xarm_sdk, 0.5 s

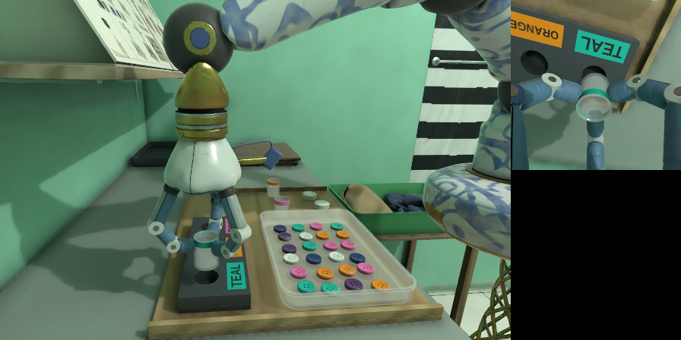R 631 229 876, 0 -1 -100, 16 99 -1, 27, tips 0 -23 132, 18 10 132, -18 10 132. Base. Camera 570 592 1092, 0 -96 -28, -100 0 2
arm.set_servo_cartesian([630.5, 228.7, 875.8, -179.5, -0.1, 170.9])
arm.set_gripper_position(161)
arm.move_thumb(0.0, -22.9, 131.7)
arm.move_index(18.2, 9.8, 131.8)
arm.move_middle(-18.3, 10.0, 131.8)
base.move(0.0, 0.0, 0.0)

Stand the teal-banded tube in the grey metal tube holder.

arm.set_servo_cartesian([631.6, 227.7, 865.7, -179.7, 0.0, 170.9])
arm.set_gripper_position(74)
arm.move_thumb(0.0, -18.8, 129.7)
arm.move_index(11.9, 6.7, 128.4)
arm.move_middle(-12.8, 6.2, 128.5)
